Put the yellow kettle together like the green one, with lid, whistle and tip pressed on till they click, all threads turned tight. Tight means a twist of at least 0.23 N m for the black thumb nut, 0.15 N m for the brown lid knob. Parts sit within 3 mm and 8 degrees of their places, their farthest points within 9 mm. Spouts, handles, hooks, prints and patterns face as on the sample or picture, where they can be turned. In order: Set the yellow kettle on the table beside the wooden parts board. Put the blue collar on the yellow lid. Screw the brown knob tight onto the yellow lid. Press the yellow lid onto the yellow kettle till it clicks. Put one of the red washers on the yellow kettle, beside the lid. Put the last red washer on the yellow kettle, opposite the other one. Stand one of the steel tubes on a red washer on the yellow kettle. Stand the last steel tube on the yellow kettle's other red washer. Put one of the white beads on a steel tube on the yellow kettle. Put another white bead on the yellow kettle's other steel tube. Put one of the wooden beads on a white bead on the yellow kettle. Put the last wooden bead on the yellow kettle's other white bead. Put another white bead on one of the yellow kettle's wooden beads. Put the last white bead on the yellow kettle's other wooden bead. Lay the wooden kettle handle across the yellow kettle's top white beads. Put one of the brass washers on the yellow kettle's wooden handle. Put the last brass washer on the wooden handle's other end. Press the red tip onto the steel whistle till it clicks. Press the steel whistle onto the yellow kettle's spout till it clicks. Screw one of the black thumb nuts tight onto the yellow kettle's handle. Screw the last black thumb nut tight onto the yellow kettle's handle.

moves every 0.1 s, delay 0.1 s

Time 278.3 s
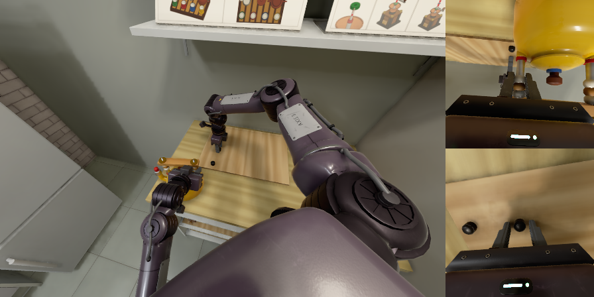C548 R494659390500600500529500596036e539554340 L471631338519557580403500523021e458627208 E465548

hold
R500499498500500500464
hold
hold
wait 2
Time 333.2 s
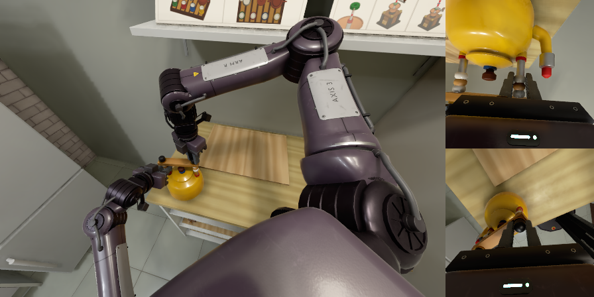C548 R471615337500600500574500433022e542524334 L440631340520558579403500524022e451626218 E465548

R499500498500555500500e499502501
R499500498500554500500e498499500
R499500498500554500500
R499500498500555500500e498500500
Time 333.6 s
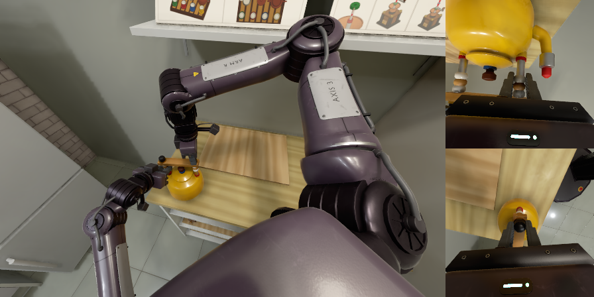C548 R471615337500600500501500400022e542523334 L440631340520558579403500524022e451626218 E465548

R499500499500555500500e497497499
R499500499500555500500
R499500499500551500500e499507503
R499500499500532500500
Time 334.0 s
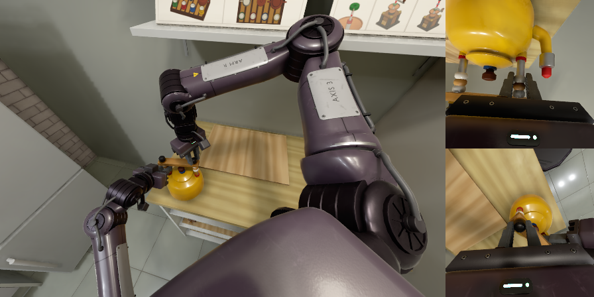C547 R471615337500600500420500440022e542525335 L440631340520558579403500524022e451626218 E465548

hold
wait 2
R499500499500501500511
hold
hold
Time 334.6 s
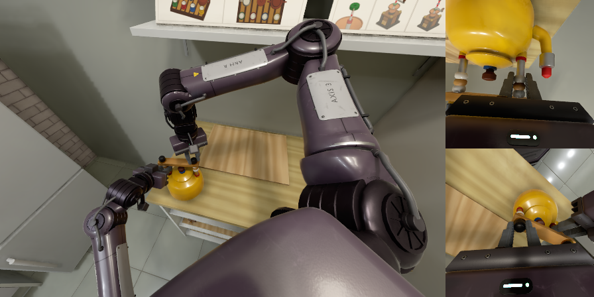C547 R471615336500600500411500455022e542525335 L440631340520558579403500524022e451626218 E465548

hold
hold
hold
hold
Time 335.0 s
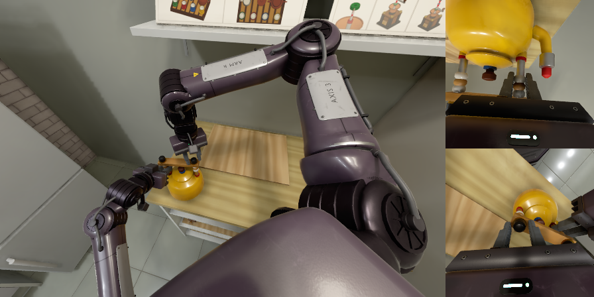C548 R471615336500600500410500456033e542525335 L440631340520558579403500524022e451626218 E465548

hold
R500499498500478500500
R500498498500456500500e498493497
R500498498500449501500
R500499499500453500500e497492496
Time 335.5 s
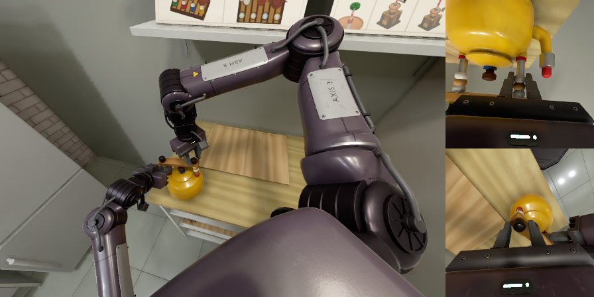C548 R471614336500600499445499417033e542523334 L440631340520558579403500524022e451626218 E465548

R500500499500471500500
R500499498500490500500
hold
R500499499501500500467
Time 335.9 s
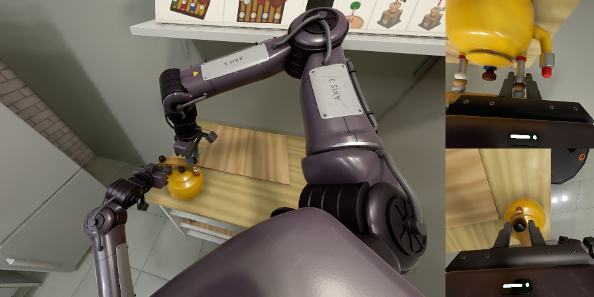C548 R471614336500600499468499405033e542521333 L440631340520558579403500524022e451626218 E465548

hold
R500500498500500500500
hold
hold
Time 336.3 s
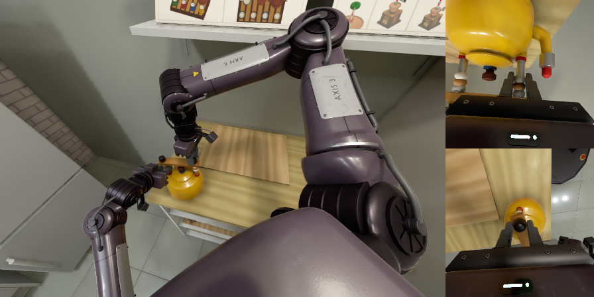C548 R471614336500600500468500405023e542521333 L440631340520558579403500524022e451626218 E465548

hold
R500499498500504500500
R500500498500522500500
R499500499500541500500e498508504
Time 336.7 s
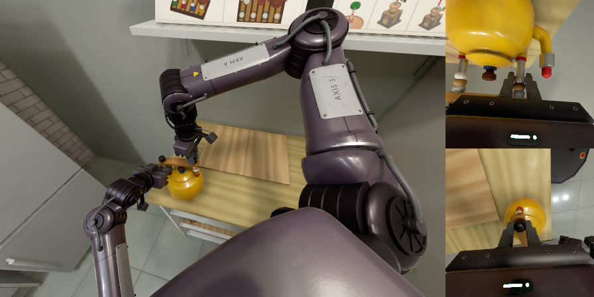C548 R471614336500600500456500410022e542522334 L441631340520557579403500525022e451626218 E465548

R500500499500551500500
R500500499500550500500e499508503
R500500499500532500500
R500500499500512500500
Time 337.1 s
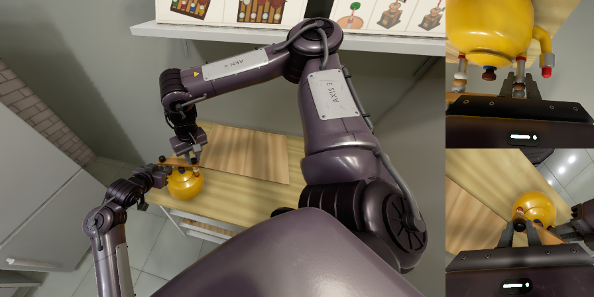C548 R471614336500600500412500453023e542525335 L441631340520557579403500525022e451626218 E465548

hold
hold
R500500499500501500511
hold
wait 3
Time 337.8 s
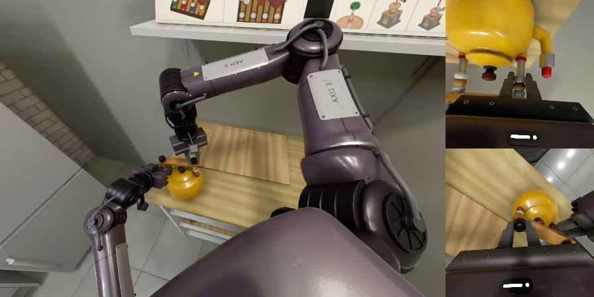C548 R471615336500600500411500455028e542525335 L441631340520557579403500525022e451626218 E465548

hold
hold
hold
R500492498 L500500499500499500515
R502483499500500500526
